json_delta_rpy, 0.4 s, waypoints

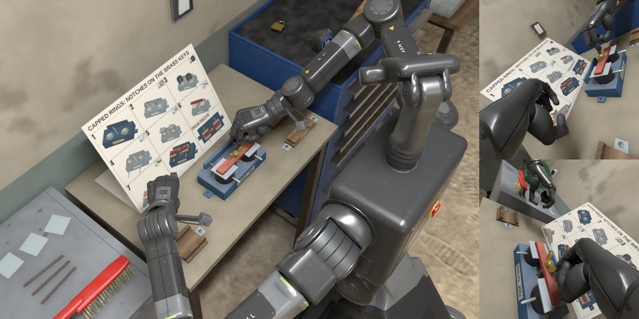R 435 -28 107, 20 28 -94, 52 78 34, 0, tips 21 44 80, 16 52 126, 6 43 75, -10 40 66, -23 39 60. L 451 225 120, 27 -31 -91, -62 67 -41, 9, tips 17 -30 106, 18 -64 108, 6 -44 74, -10 -40 66, -21 -39 59. Base. Camera -118 660 1157, 39 -48 -78, -77 -63 0

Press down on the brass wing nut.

{"right": {"position": {"x": -9.0, "y": 3.0, "z": -0.2}, "rotation": {"roll": 0.2, "pitch": 0.6, "yaw": 13.0}, "thumb": {"thumb_x": 0.2, "thumb_y": 0.5, "thumb_z": 0.2}, "index": {"index_x": 1.0, "index_y": -8.9, "index_z": -3.0}, "middle": {"middle_x": 0.0, "middle_y": 0.0, "middle_z": -0.1}, "ring": {"ring_x": 0.2, "ring_y": -0.3, "ring_z": 0.8}, "little": {"little_x": 0.3, "little_y": -0.1, "little_z": 0.5}}, "left": {"position": {"x": -0.4, "y": 0.2, "z": 0.1}, "rotation": {"roll": 0.0, "pitch": -0.1, "yaw": 0.0}, "thumb": {"thumb_x": 0.1, "thumb_y": 0.0, "thumb_z": 0.0}, "index": {"index_x": 0.2, "index_y": 0.4, "index_z": -0.1}, "middle": {"middle_x": 0.0, "middle_y": 0.0, "middle_z": -0.1}, "ring": {"ring_x": 0.0, "ring_y": -0.1, "ring_z": 0.1}, "little": {"little_x": 0.0, "little_y": 0.7, "little_z": 0.6}}, "base": {"forward": -0.2, "left": 0.0, "turn_left": 0.0}}
